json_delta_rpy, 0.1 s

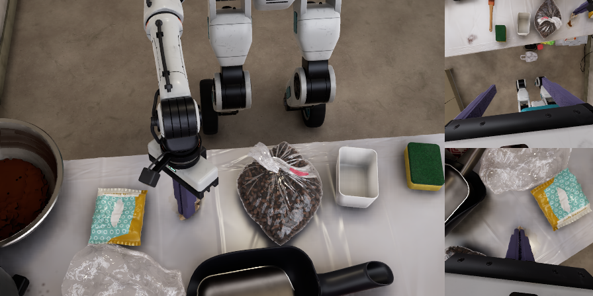R 685 -279 17, 15 -1 -99, -73 -68 -10, 3. L 392 126 370, 0 0 -100, 0 -100 0, 128. Camera 1117 -248 958, -51 5 -86, 8 100 0

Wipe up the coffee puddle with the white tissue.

{"right": {"position": {"x": -2.0, "y": 2.1, "z": 0.0}, "rotation": {"roll": 0.3, "pitch": 0.5, "yaw": 0.0}, "grip": 0.04}}
